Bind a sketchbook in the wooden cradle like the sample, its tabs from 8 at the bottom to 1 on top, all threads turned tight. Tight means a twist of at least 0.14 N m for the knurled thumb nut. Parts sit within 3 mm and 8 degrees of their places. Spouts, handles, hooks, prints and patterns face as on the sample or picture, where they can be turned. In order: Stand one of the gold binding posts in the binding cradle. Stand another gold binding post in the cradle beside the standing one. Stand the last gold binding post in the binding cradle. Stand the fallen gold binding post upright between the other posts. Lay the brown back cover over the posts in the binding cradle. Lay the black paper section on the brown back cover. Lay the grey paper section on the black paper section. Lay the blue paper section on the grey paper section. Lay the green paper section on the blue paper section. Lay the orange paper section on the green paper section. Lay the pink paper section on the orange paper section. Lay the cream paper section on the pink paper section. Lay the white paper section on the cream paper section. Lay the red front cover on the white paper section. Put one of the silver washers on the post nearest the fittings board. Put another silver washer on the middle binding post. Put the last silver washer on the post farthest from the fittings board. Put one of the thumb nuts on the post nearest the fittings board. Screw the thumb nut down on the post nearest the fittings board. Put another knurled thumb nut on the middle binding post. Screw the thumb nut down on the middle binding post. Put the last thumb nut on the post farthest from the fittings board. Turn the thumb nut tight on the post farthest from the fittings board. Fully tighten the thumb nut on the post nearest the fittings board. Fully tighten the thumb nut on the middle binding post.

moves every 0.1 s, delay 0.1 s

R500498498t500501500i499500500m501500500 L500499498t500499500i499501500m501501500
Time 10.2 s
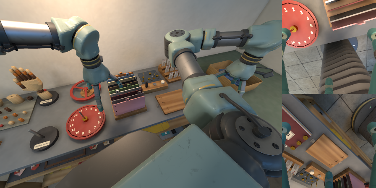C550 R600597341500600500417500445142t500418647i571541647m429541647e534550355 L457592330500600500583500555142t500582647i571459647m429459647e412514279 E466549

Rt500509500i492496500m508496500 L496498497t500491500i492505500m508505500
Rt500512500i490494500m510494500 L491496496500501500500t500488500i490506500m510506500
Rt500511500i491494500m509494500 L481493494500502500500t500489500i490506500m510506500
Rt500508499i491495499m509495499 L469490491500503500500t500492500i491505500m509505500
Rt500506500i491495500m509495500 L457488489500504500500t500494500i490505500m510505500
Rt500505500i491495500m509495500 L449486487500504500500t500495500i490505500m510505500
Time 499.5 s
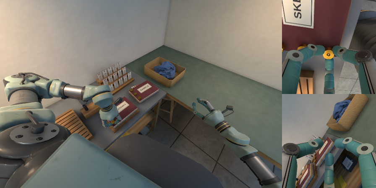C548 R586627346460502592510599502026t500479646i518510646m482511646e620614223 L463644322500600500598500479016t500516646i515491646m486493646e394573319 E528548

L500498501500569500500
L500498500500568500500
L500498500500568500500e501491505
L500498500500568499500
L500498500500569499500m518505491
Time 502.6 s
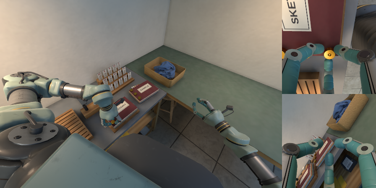C548 R586627346460502592510599502026t500479646i518510646m482511646e621614223 L463644323500600500600500495023t500519647i518491646m484490646e394573319 E528548

L500499499500430501500
L500499499500430500500
L500499499500430500500
L500499499500430500500e500505498
L500498499500431501500
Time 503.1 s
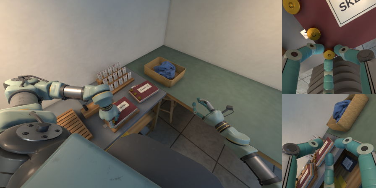C548 R586627346460502592510599502026t500479646i518510646m482511646e621614223 L463644323500600499564500577023t500519647i518491646m484489646e393575318 E528548

L500498499500431501500
L500498499501431500500m501501499
L500499499501430500500
L500499498500430500500m501502499
L500499499500430500500
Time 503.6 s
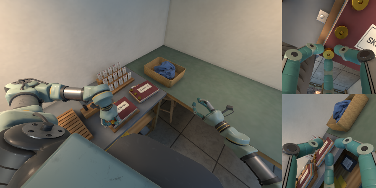C548 R586627346460502592510599502026t500479646i518510646m482511646e621614223 L463644323500600500460500591023t500519647i518491646m484490646e393579316 E528548

L500499499500430500500
L500499499500430500500
L500499499500431500500
L500499498500435500500m500499500
L499499499500453500500t500501500
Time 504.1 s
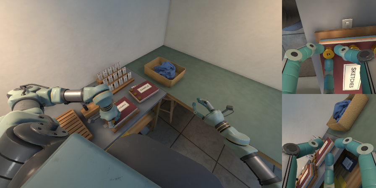C548 R586627346460502592510599502026t500479646i518510646m482511646e621614223 L463644323500600500403500523022t500519647i518491646m485491645e393584313 E528548

hold
L500499499500491500500
Li500499500m499500501
Lm498500501
hold
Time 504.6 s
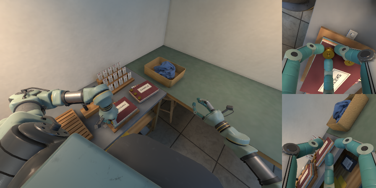C548 R582624348461502592510599502026t500479646i518510646m482511646e616612225 L458641326500600500402500483023t500520647i518491646m484490646e389584315 E528548

L500499499500502500500t500495500i495501500m503503500
L500499499500504500500
L500499499500511500500t500495500i495502500
L500499499500520500500t500499499i498501499m501501499
L500499499500534500500t500494497i492505496m508504496
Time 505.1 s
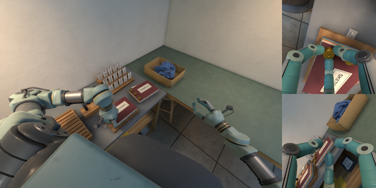C548 R582624348461502592510599502026t500479646i518510646m482511646e616612225 L458641326500600500400500494019t500517647i515490647m485492647e389583316 E528548

L500499499500549500500t500489494i486509491m514507492
L500499499500560500500t500485493i483512489m518509490
L500499499501565500500t500486493
L500498499501567500500m517508491
L500498499500568500500
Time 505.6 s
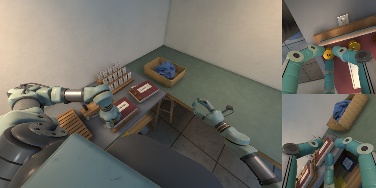C548 R586627346460502592510599502026t500479646i518510646m482511646e621614223 L463644323500600500421500561016t500516646i514491646m486493646e393582314 E528548

L500498499500569500500m517507491
L499498499500569500500i485512490
L499498499500569500500
L499498499500568500500
L500498499500568500500
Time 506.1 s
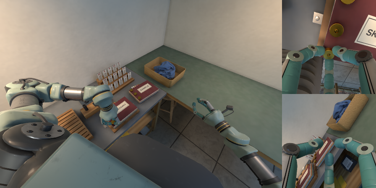C548 R586627346460502592510599502026t500479646i518510646m482511646e620614223 L463644323500600500509500600016t500516646i514491646m486492646e393578317 E528548

L500498499500568500500
L500498499500569500500
L499498499500569500500
L499498499500569500500i485513490
L499498500500568500500
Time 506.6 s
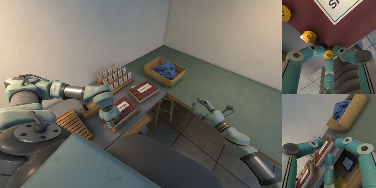C548 R586627346460502592510599502026t500479646i518510646m482511646e621614223 L463644323500600500588500547016t500516646i514491646m486492646e394574319 E528548

L500498500500568500500
L500498500500568500500
L500498500500569500500
L500498500500569500500
L500498500500569500500
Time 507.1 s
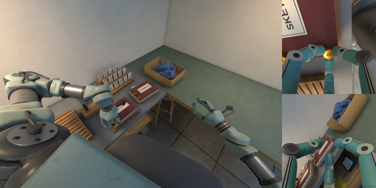C548 R582624348461502592510599502026t500479646i518510646m482511646e616612225 L458642325499600500587500450016t500516646i514492646m486492646e390569323 E528548

L500498500500569499500
L500498499500568499500
L500498499500568500500e502491505
L500498499500569500500
L500498499500569500500
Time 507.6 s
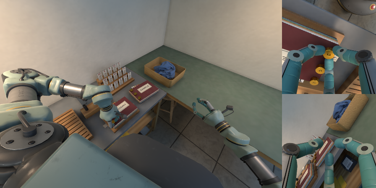C548 R582624348461502592510599502026t500479646i518510646m482511646e616612225 L458642326500600500505500400016t500516646i515492646m487492646e390566324 E528548

L500498499500569500500
L500498499500568500500
L500498499500557500500
L500498499500535500500
L500498499500516500500
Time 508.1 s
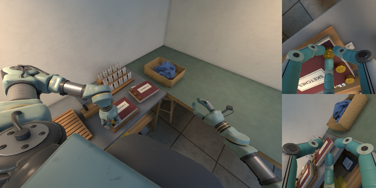C548 R586627346460502592510599502026t500479646i518510646m482511646e620614223 L463645323500600500421500439016t500516646i515492646m487492646e395566322 E528548

hold
hold
hold
L500498499501491500500t500490495i488510493m512505494
L500498499501480500500t500497499i496504498m504502498
